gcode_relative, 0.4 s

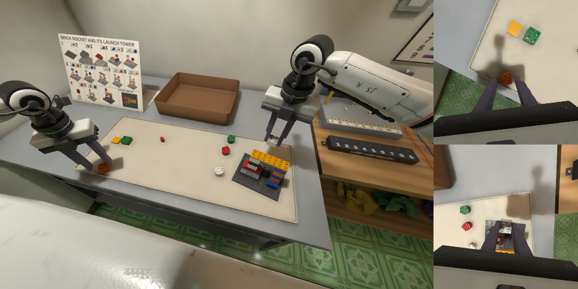R 510 -82 112, 1 0 -100, -26 -96 0, 30. L 311 481 48, 0 0 -100, 62 -79 0, 48. Base. Head 14 52. Camera 143 19 499, 60 15 -78, 25 -97 0

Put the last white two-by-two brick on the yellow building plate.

T1 G91 G1 X-62.1 Y38.6 Z32.8 A-0.1 B-0.1 C1.6 S0.0
